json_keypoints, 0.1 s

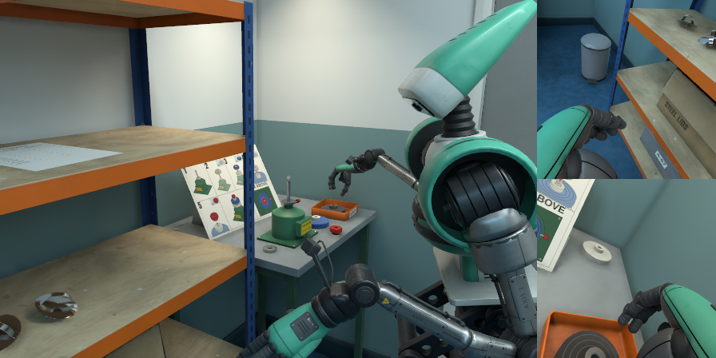R 364 -718 103, 26 -9 -96, 71 -65 26, 44, tips 15 17 124, 24 76 125, 6 76 125, -10 41 66, -21 39 60. L 415 303 76, 53 -47 -71, -54 -83 16, 96, tips 15 12 123, 21 -106 124, 4 -106 125, -13 -107 122, -28 -104 102. Base. Camera 246 1010 569, 22 -95 -24, -97 -23 0
{"right": {"points": [332.6, -707.2, 218.8, 341.0, -697.3, 95.2, 386.9, -739.2, 111.7], "thumb": [14.6, 17.0, 124.3], "index": [23.6, 76.5, 125.5], "middle": [6.0, 76.1, 125.1], "ring": [-9.7, 40.6, 65.6], "little": [-21.3, 39.1, 59.5]}, "left": {"points": [352.2, 360.4, 160.6, 384.2, 255.3, 85.2, 446.3, 351.5, 66.6], "thumb": [15.0, 12.0, 123.1], "index": [21.1, -105.7, 124.2], "middle": [4.0, -106.2, 125.3], "ring": [-12.6, -106.9, 121.5], "little": [-28.2, -104.4, 102.2]}, "base": [0.0, 0.0, 0.000]}

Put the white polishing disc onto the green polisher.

{"right": {"points": [332.5, -706.8, 218.9, 340.9, -696.9, 95.4, 386.7, -738.8, 111.8], "thumb": [14.7, 17.0, 124.3], "index": [23.7, 76.8, 125.4], "middle": [6.0, 75.8, 125.1], "ring": [-9.8, 40.8, 64.9], "little": [-20.9, 39.1, 58.9]}, "left": {"points": [352.0, 360.6, 160.6, 384.0, 255.5, 85.1, 446.1, 351.7, 66.6]}, "base": [0.4, -2.2, 0.003]}
